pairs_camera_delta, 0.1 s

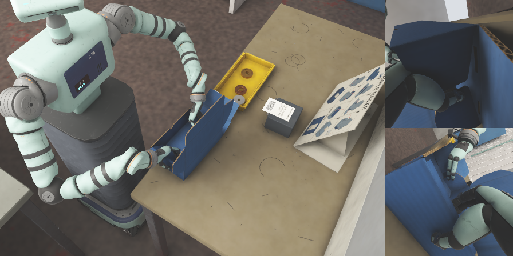R -75 128 1260, 41 56 72, 61 -76 24, 37, tips 13 17 104, 17 67 105, 4 66 105. L 51 6 1366, 61 77 19, 72 -63 29, 0, tips 20 -33 104, 17 -42 105, 4 -38 101. Base. Camera 2063, 0 -56 -83

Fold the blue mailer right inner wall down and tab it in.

R: position x=-1 y=+4 z=+5 rotation rx=-5.2 ry=+0.1 rz=+0.5 grip=-19 thumb thumb_x=+0 thumb_y=+5 thumb_z=-1 index index_x=+0 index_y=-6 index_z=-1 middle middle_x=+0 middle_y=-3 middle_z=-1 | L: position x=+0 y=+0 z=+0 rotation rx=-0.9 ry=+0.5 rz=-0.2 thumb thumb_x=+0 thumb_y=-34 thumb_z=-21 index index_x=-2 index_y=+23 index_z=-14 middle middle_x=+1 middle_y=+16 middle_z=-14
